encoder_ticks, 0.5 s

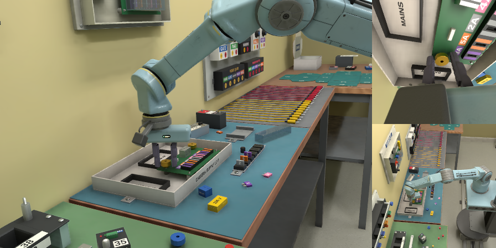R joints -36 64 -37 71 22 67 44, 668 205 33, 0 0 -100, -93 -37 0, 29. Torso joints 521. Base. Camera 230 855 342, 47 -84 -27, -88 -47 -6
1633,2781,1632,2853,2295,2813,2549,29,521,0,0,2048

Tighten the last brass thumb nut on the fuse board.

1701,2728,1815,2880,2126,2728,1994,29,521,0,0,2048
